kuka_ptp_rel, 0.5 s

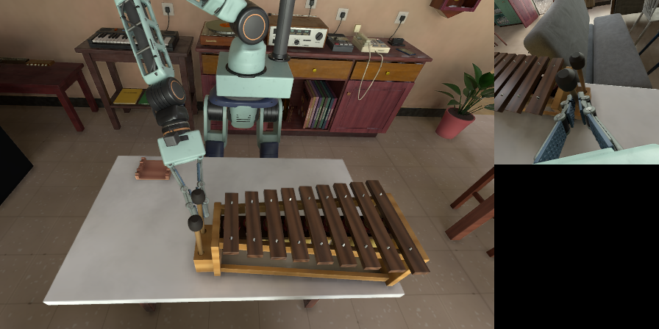R joints 73 56 50 122 -28 -7 -41, 562 -119 900, 67 29 -68, 40 -92 0, 10. Torso joints 390. Base. Camera 882 -42 1376, -71 6 -71, 3 100 5

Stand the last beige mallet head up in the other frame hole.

PTP_REL {A1 -1.01, A2 1.35, A3 -1.48, A4 -0.40, A5 -0.38, A6 -1.25, A7 -0.53}
GRIP(0.1)
